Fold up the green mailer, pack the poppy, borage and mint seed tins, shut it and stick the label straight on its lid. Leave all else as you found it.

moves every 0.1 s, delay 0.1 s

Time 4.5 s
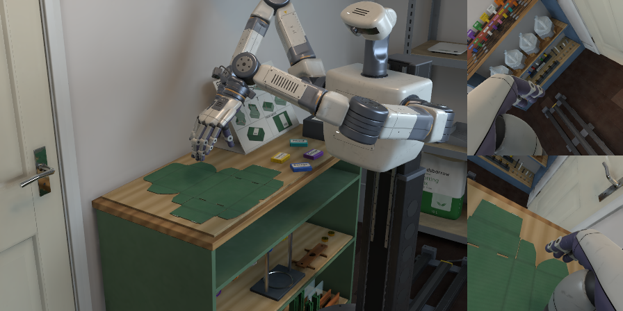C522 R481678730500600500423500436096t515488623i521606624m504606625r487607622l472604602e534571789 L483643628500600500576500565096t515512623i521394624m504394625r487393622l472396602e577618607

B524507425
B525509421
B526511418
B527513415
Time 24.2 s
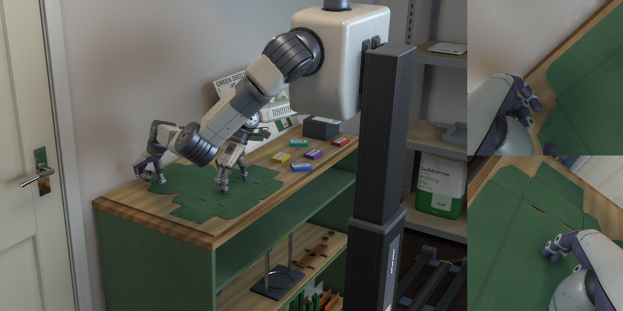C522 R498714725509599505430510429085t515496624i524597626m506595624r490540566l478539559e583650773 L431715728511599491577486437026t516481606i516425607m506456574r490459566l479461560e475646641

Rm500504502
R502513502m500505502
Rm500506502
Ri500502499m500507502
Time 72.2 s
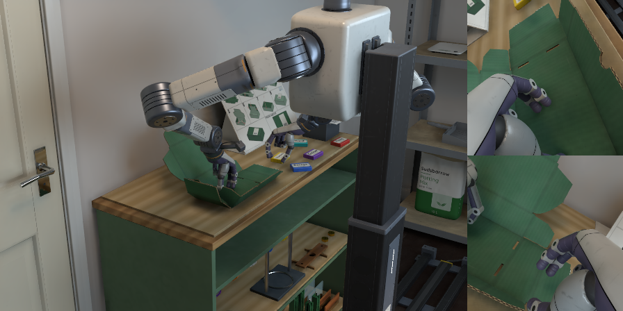C522 R536701748475596486417486554036t515522624i523573626m506572625r490540566l479539560e650644746 L492714713499599488461489409062t515491624i524414625m506414625r490460566l479461560e454618635

R490529490 L499512499e503505504
R487516492 L499513498i499499500e502503505
L498513497
Li499497501m500495502
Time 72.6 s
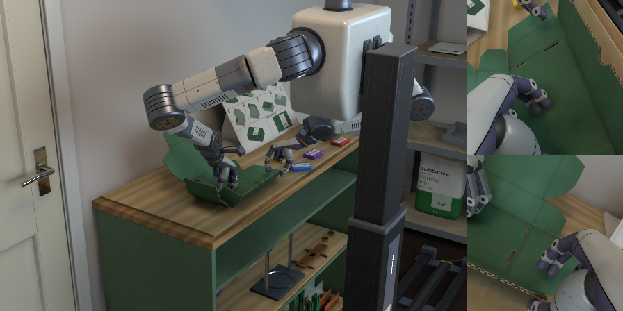C522 R534711744475596486417486554036t515521624i523573626m506572625r490540566l479539560e647648741 L492715714500600491461492408059t515492624i524417625m506418624r490460566l479461560e454618635

Li499496501m501494502
Li499495501m501493502
Li499494501m501492502
R498501501 Lm501491502
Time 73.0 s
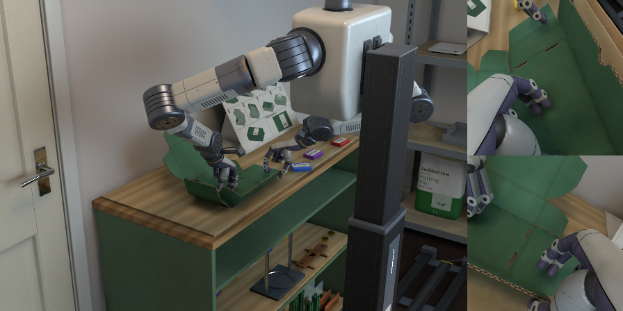C522 R533711744475596486417486553036t515521624i523573626m506572625r490540566l479539560e646649741 L492715714500600492461493408059t515492624i524417625m506418624r490460566l479461560e454618635

R497501502 Li499493501m501491503
Lm501490503
Li499493500m501490502
Li499492500m501489502
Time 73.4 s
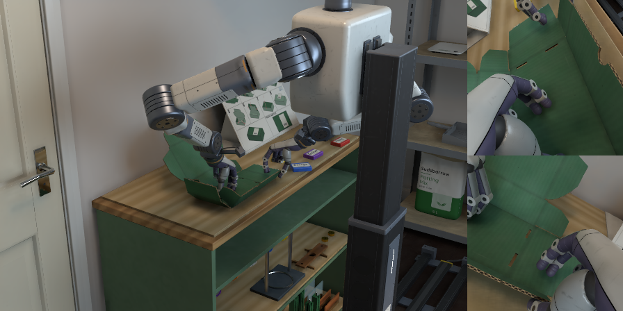C522 R533711744475596486417486553036t515521624i523573626m506572625r490540566l479539560e646649741 L492715713500600492461493408060t515492624i524417626m506417625r490460566l479461560e454618635

hold
Lm501488502
R495499504499500500500 Li498492500m501488502
R484491509498500498500 Li498491500m501487502
R472483513497500496500
R464481506497500495500 Lm501487502
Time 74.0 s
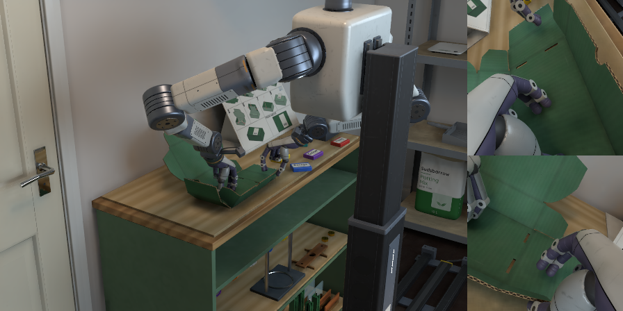C522 R530709745476596485417488554037t515521624i523573626m506572625r490540566l479539560e644650743 L492715713500600492461493408061t515492624i524416626m506416625r490460566l479461560e454618634

R463484495496500494500
R467492482495500494500 Li498491499m502486502
R473499475496500494500e466519491 Li498490499
R480508474t502502501
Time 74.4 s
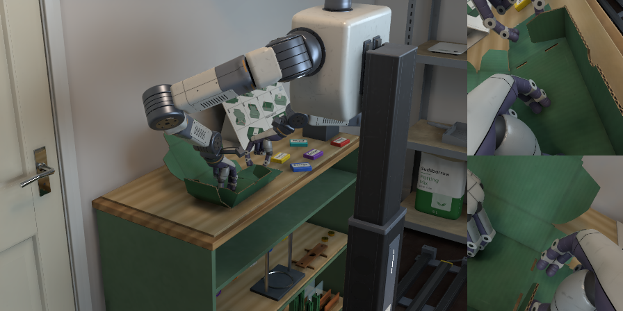C522 R516704740484597479416498554038t513520624i523573626m506572625r490540566l479539560e627659746 L492715713500600492461493408063t515492624i523412625m507415625r490460566l479461560e454618634

R486513477 Lm501486503
R493516481t503501501 Li500495500
R497513491499500499500 Li500497500
R504502517498500498500t502500500 Li501498500m500485503
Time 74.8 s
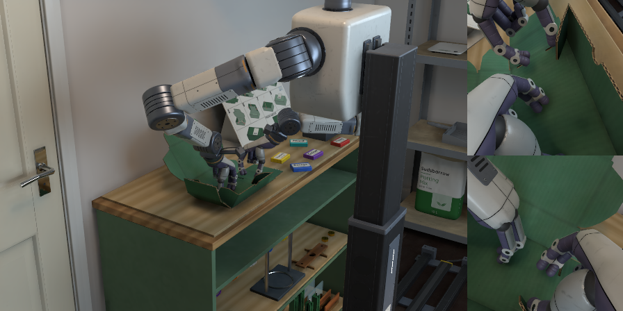C522 R512709732486597479416500554035t516523625i523573626m506572625r490540566l479539560e622662740 L492715713500600493461493408064t515492624i522410625m507415625r490460566l479461560e454618634

R508492542497500496500 Li501499500
R509493558496500493500t500499500 Li501500500m499485503
R505501561494500491500t499499500 Li501501500
R498506561493500489500 Li502502500
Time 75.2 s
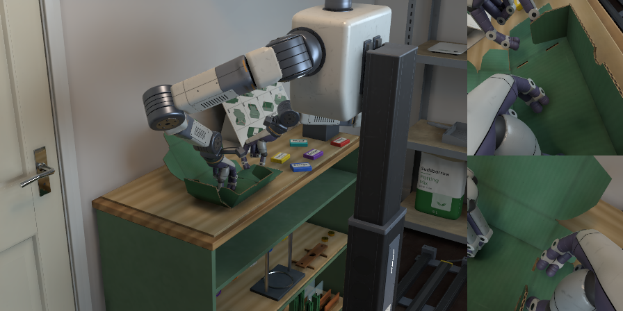C522 R516707750494596473416510554036t516522625i523573626m506572625r490540566l479539560e622657756 L492715714499600493461493408063t515492624i523411625m507416625r490460566l479461560e454618634

R489509559492500488500 Lm499483503
R476514550492500489500 Li502503501m499483503
R467517536493500491500 Li501503501m498482503
R467512510496500494500 Li500504501
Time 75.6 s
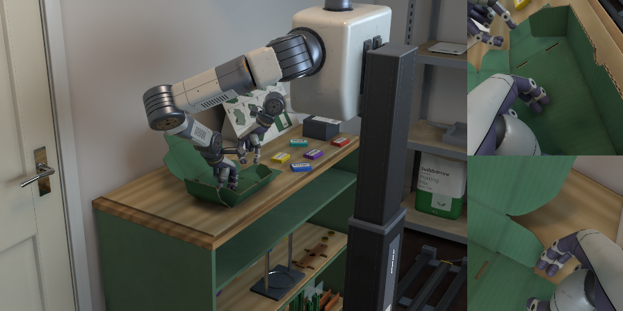C522 R511711768507593464419526552036t516522625i523573626m506572625r490540566l479539560e612654766 L492715714499600493461493408063t515492624i524412625m507417625r490460566l479461560e454618634

R476502489499500496500
R496488478 Li500504500m498481502
R512477477 Li501505500
R514475474 Lm498480502
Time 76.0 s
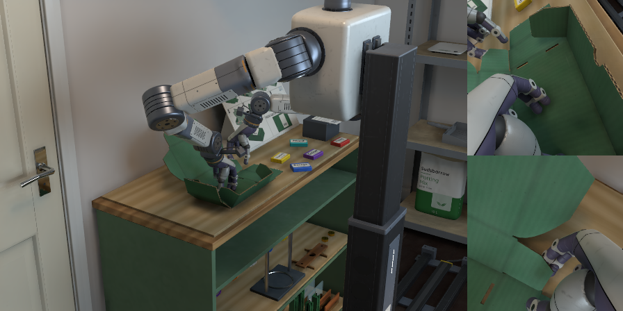C522 R505709764511592463420531552036t516522625i523573626m506572625r490540566l479539560e601656766 L492715713500600493461493408063t515492624i524412626m506416625r490460566l479461560e454618634

R504479469 Li500505500
R491487466500500502500i501498499
R483497466501500503500 Li500504500m499479502
R481507471501500503500i501498499
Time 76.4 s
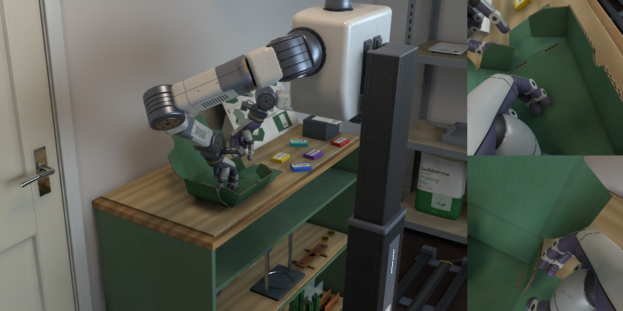C522 R505702750509593464419528552036t516522625i524572625m506572625r490540566l479539560e603659762 L492715713500600493461493408061t515492624i524415625m506416625r490460566l479461560e454618634

R482514478501500502500e487508487 Li500504500
R485518486
R491514495 Li499502500
R509500512i500501501 Li499501500m500479502
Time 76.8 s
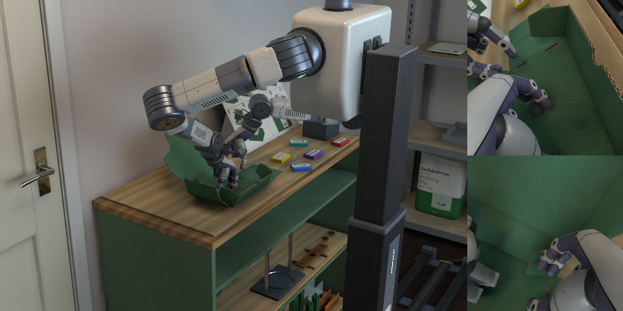C522 R500706743507593465419526553035t516522625i524571625m506572625r490540566l479539560e599661758 L492715713499600493461493408061t515492624i524417625m506416625r490460566l479461560e454618634

R523487525 Li499500500
R520487522
Li500499500
Li500498500
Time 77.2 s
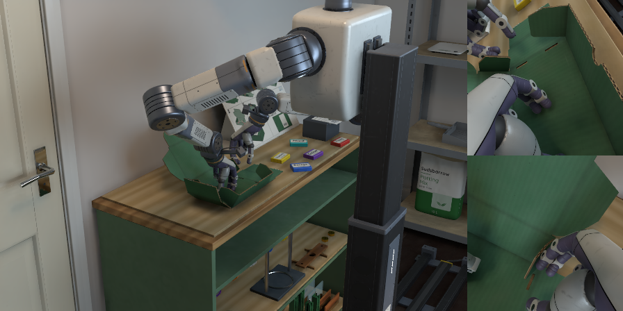C522 R507702749506593465419525553036t516522625i524572626m506572625r490540566l479539560e605658762 L492715713499600493461493408060t515492624i524417625m506415625r490460566l479461560e454618634

hold
Li500497500
hold
Li500497500
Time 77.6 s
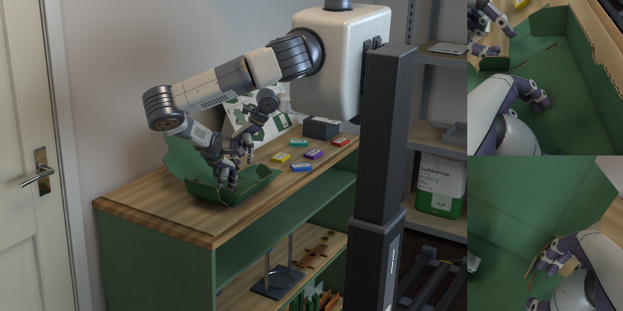C522 R506703749507593465419526553035t516522625i524572626m506572625r490540566l479539560e606658762 L492715713499600493461493408061t515492624i524416625m506415625r490460566l479461560e454618634

R499503503
R499503503
Li500497500
hold
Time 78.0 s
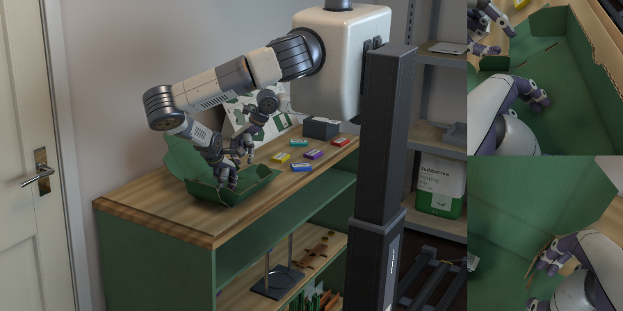C522 R507703749507593465419526553035t516522625i524572626m506572625r490540566l479539560e606658762 L492715713499600493461493408062t515492624i524415625m506415625r490460566l479461560e454618634

hold
R513494518 L499501499t500507500i500490500m499472500
R526488532499500500500 L499488499t500516500i500477498m499459495
R529487532493501503500 L502469502t500517499i500481498m499457492
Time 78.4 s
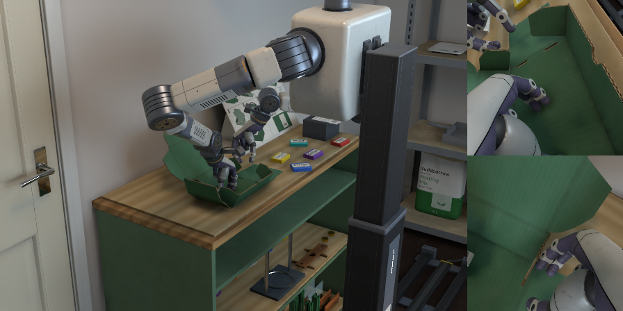C522 R511701755507593465419526553035t516522625i524572626m506572625r490540566l479539560e611655765 L492713712499600490461491408087t515499625i524403626m506390626r490460566l479461560e453617634

R523490519486502506500 L505454503497499501500t500514498i500491499m500491497
R519490511482503507500 L508462502497493500500m501513503
R518490508482503507500 L508480500496487499500m501519505
R516490508482503507500 L507493502496482499500t500501500m501513503
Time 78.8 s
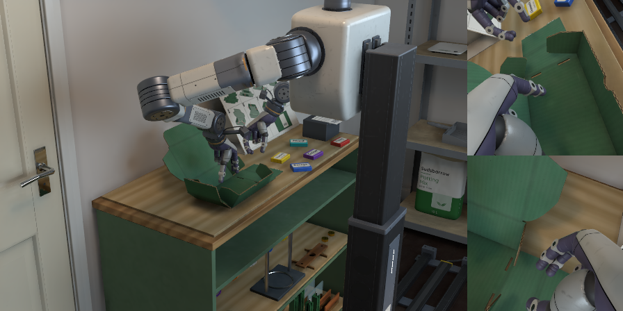C522 R519696760498584445418530549035t516522625i524572626m506572625r490540566l479539560e624648769 L495699713500599486469487406096t515512623i524395625m506388624r490460566l479461560e451613632

R517491510481503507500 L506496504496481500500
R517491510481504507500 L508498504496481500500
R517491508482503507500 L509499504496480499500e506514505
R511494504488502505500 L510500504496480499500
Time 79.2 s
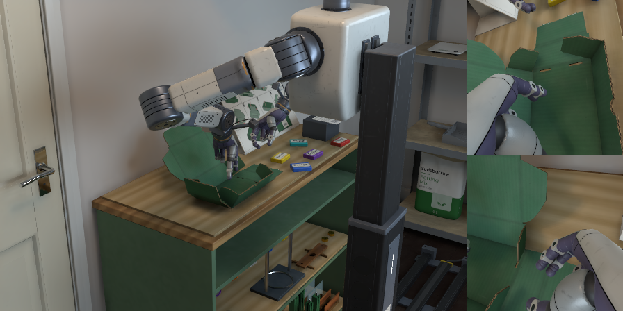C522 R526691764487566426417534545035t516522625i524572626m506572625r490540566l479539560e633642770 L498698715506598482496482402096t515512623i523396625m507393625r490460566l479461560e454619632

L509500503496481499500
L509501504496481499500
L509501504496481500500
L510501504496481500500
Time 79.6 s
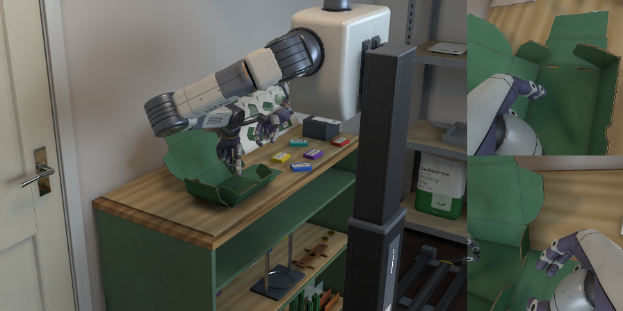C522 R527691764485563424417534544035t516522625i524572626m506572625r490540566l479539560e634642770 L501698716512597478522476405096t515512623i523396625m507393625r490460566l479461560e457625635

L511500503496480500500
L510500503496480499500
L510501503496481499500e509511514
L509502504496481499500
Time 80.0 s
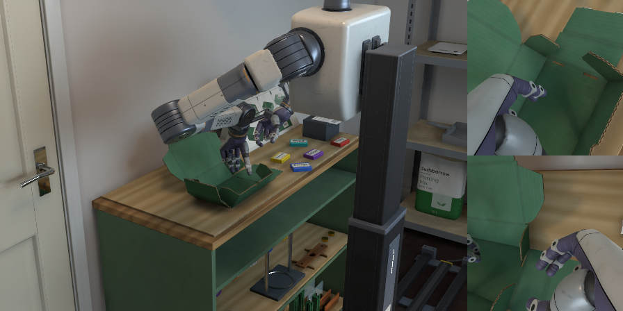C522 R527691764485563424417534544035t516522625i524572626m506572625r490540566l479539560e634642770 L506698717519595477546471416096t515512623i523396625m507393625r490460566l479461560e461630639

L508502504496481500500
L508501503496481500500
L508502502496481500500
L507503502496481499500
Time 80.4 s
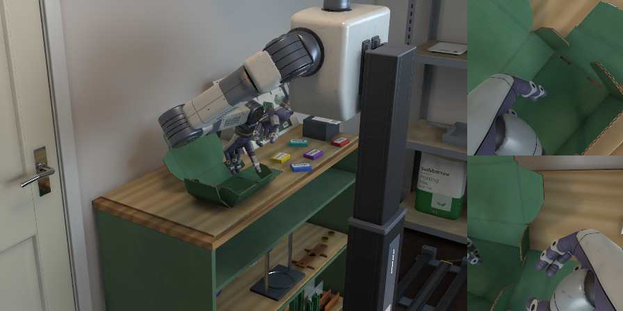C522 R527691764485563424417534544035t516522625i524572626m506572625r490540566l479539560e634642770 L509698718525594478564467431096t515512623i523396625m507393625r490460566l479461560e464634643

L507506502496482499500
L507520502497487499500e513512509
L508533502498493500500e514513507
L506533502
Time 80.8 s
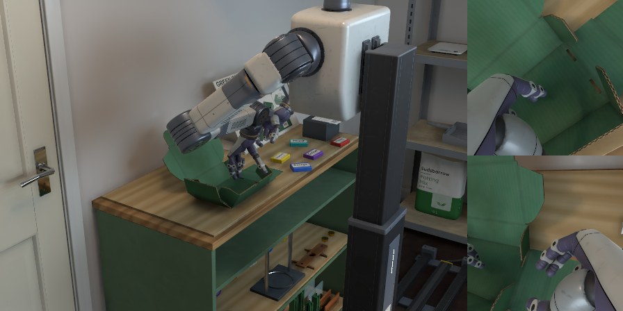C522 R527691764485563424417534544035t516522625i524572626m506572625r490540566l479539560e634642770 L512705719531593480577463449096t515512623i523396625m507393625r490460566l479461560e470640648

L503522501
L500513500
L501511499
L501511498
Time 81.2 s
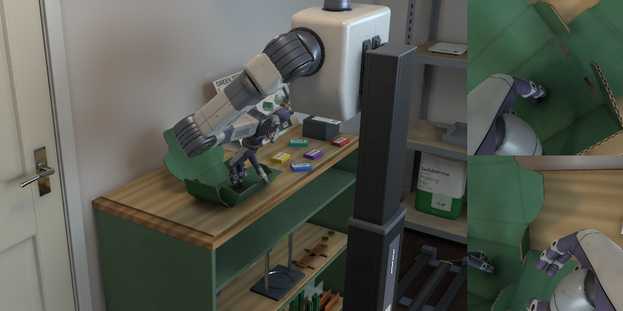C522 R527690764485563424417534544035t516522625i524572626m506572625r490540566l479539560e634642770 L513710720529594481578465449096t515512623i523396625m506396624r490460566l479461560e472642648

Lm500496501
L502509497498500497500m501494501
Li500498499m501493502
Li500497499m501492502
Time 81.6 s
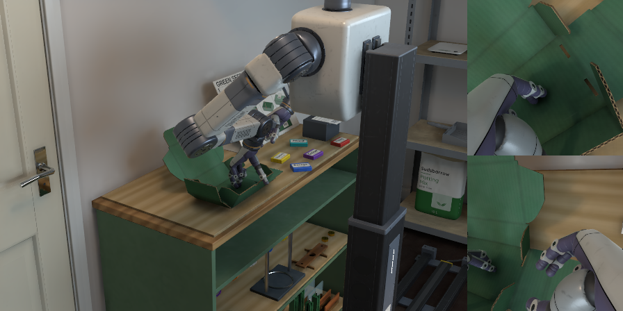C522 R527691764485563424417534544035t516522625i524572626m506572625r490540566l479539560e634642770 L512711721528594482579467449096t515512623i523396625m506398624r490460566l479461560e473643648

Lm501491502
Li500497499m502490501
R499500500
R499499500 Lm502489500
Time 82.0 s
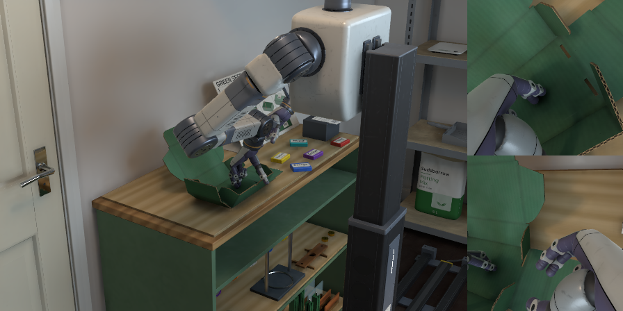C522 R527690763485563424417534544035t516522625i524572626m506572625r490540566l479539560e634642770 L513711721527595482579467449096t515512623i523394624m506397626r490460566l479461560e473643648

Lm502488500
hold
R499501501 Lm502487499
Lm502486499
Rt499498500i500502500
Rt499488501i500515499m500507500r500500503 Lm503485498
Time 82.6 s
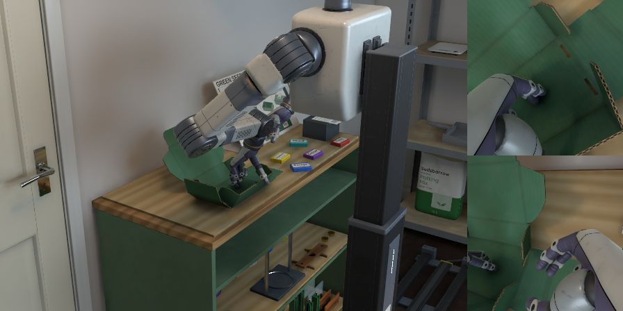C522 R527690763485563424417534544036t516522625i524572626m506572625r490540566l479539560e634642770 L513711720527595482579467449096t515512623i523394624m506397626r490460566l479461560e473643648

Rt498470498i499535494m500522499r499505523l501498509
Rt499456491i498544488m499540493r497535546l498514536 Lm503485498
Rt500456483i497539485m498545486r496576539l493553543 Lm503484498
Rt500470483r498578517l490582517 L500510498
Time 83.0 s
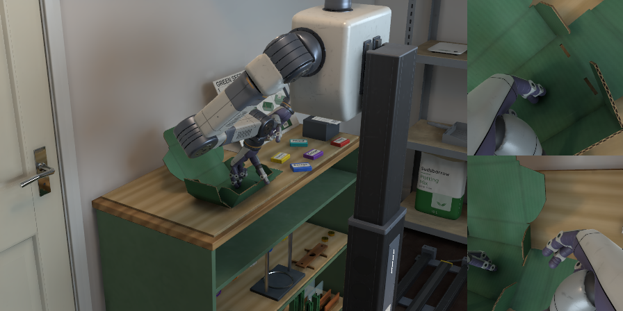C522 R527690763485563424417534544096t514486622i523611618m506602623r488556603l478541584e634642770 L513711720527595482580467449096t515512623i523394624m506396626r490460566l479461560e473643648

Rt500485489i499513491r501552496l490571490 Lm503484497
Rt501493494m500509494l497538479 Lm503483497
Rt501498497m500506496r501512494
Rl501504495 Lt502491501m503483497
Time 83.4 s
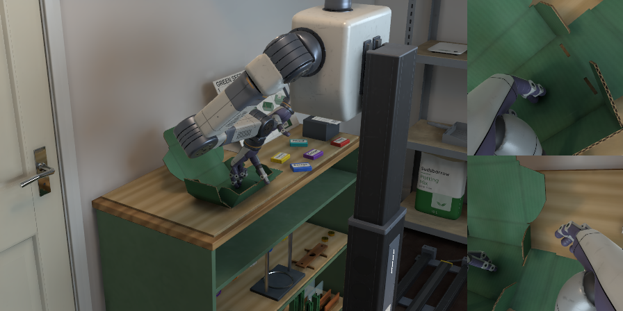C522 R527690763485563424417534544096t515464607i521629607m504627610r488623609l468623586e634642770 L513710720527594482579467449096t515512623i523394624m506395626r490460566l479461560e473643648

Lt502487502
Lt503482502
Lt502480501
Lt501471499
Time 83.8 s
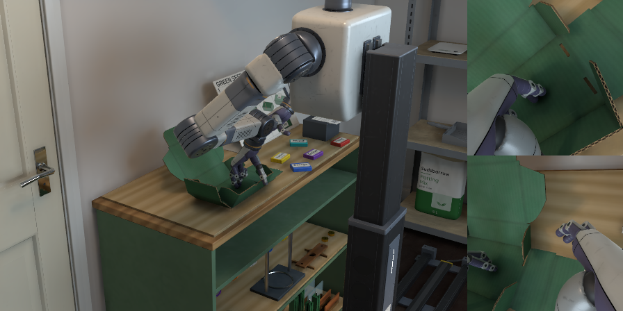C522 R527690763485563424417534544096t515464606i521630607m504630608r488631605l469624585e634642770 L513710720527594482579467449092t517501625i523394624m506395625r490460566l479461560e473643648

Lt501467496
Lt502468493
Lt503476492
Lt502492497
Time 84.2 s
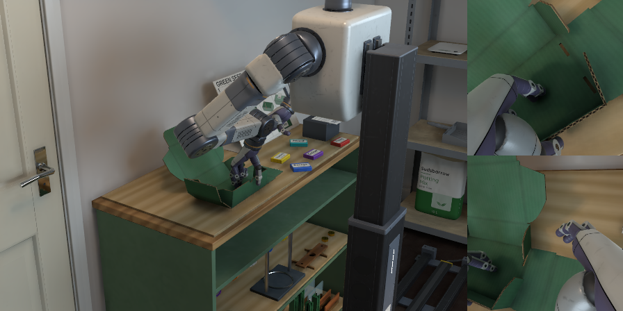C522 R527690763485563424417534544096t515464606i521630607m504630608r488631605l469624585e634642770 L513710720527594482579467449060t519469623i523394624m506394625r490460566l479461560e473643648

Lt501508502
hold
Lt499517503
Lt497522502
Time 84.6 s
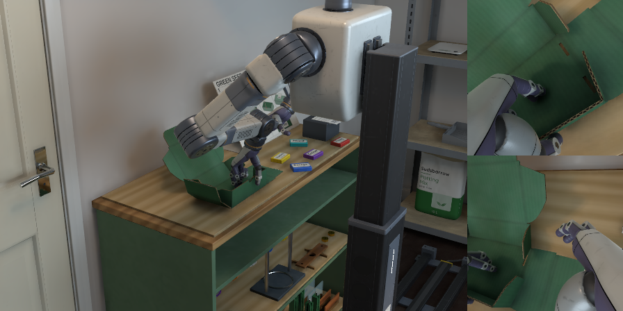C522 R527690763485563424417534544096t515464606i521630607m504630608r488631605l469624585e634642770 L513710720527595482579467449064t519473623i523394624m506394625r490460566l479461560e473643648

Lt496526500
Lt498510500
R492506500501500499500t500503503i500500501r500495504l501498502 Lt501494500m502490499
R476519495504501496500i500498502m500499501
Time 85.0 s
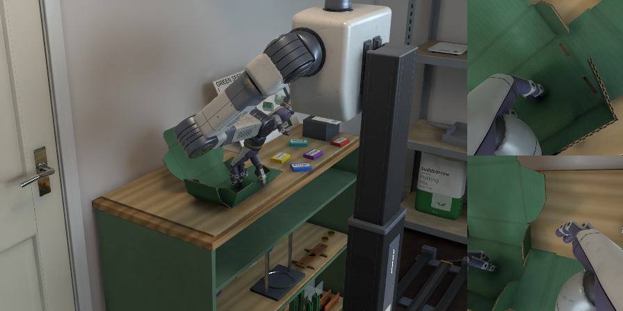C522 R527690763485563424417534544096t515464606i521630607m504630608r488631605l469624585e634642770 L513710720527595482580467449087t516496625i523394624m506394625r490460566l479461560e473643648

R474521494505501496500t500502502i500500501m500499500 L498510499497501495500t502490501
R484513497t500502501i500498501m500498501l500501499 Lt501490500
R496504501t500501502i500497503m500496503 Lt502489500m502490499
Rt499500500i500498501m500500501 Lt502488499
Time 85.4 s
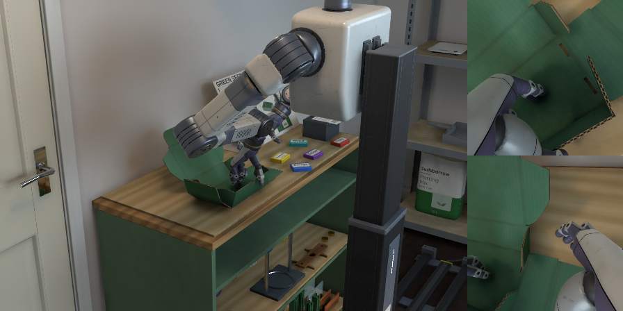C522 R520696761487567427419535546096t515467609i521629608m504629609r488626608l471620590e627647769 L513710720528594481579466449077t518487625i523394624m506396625r490460566l479461560e473643648

Rt500503502i500497502m500499500 L500500501500500500500t502490499m501493500
Rt500508505i500495503m500498501 Lt501494499
R498501501 L498501502
Lt499506500
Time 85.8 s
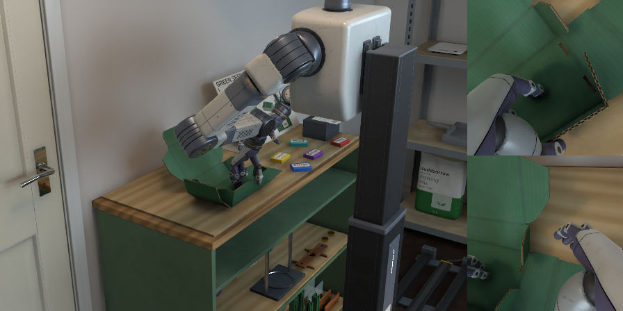C522 R520696761487567427419535547096t515470611i521625611m504627610r488626609l470622588e627647769 L513710721526595482580468449069t520475624i523394624m507389625r490460566l479461560e473643648

Rt500503502i500498501m500499501 Lt499505500m500498500
R501501499t500493496i500503498m500501500 L500502498m500497500
R497504499500500499500m500501500 L500506497498500496500t499503500m500498500
R492508497501500498500 L500509495497501494500t500501500
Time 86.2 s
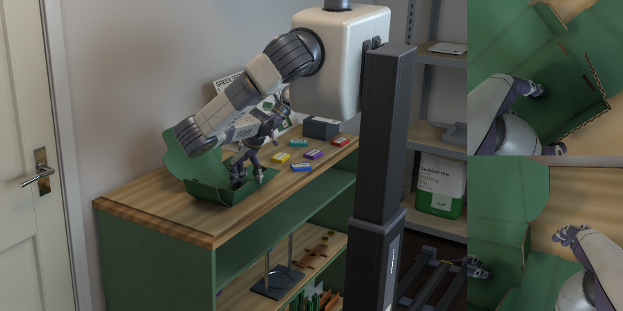C522 R520696761487567427419535547096t515475615i521622613m504625612r488626609l470622588e627647769 L513710721527595482579467449074t519480624i523394624m507389625r490460566l479461560e473643648

R485512495503500497500
R502499501499500500500 L499500501500500501500t500499500
L499500502500499501500
Lt500498500
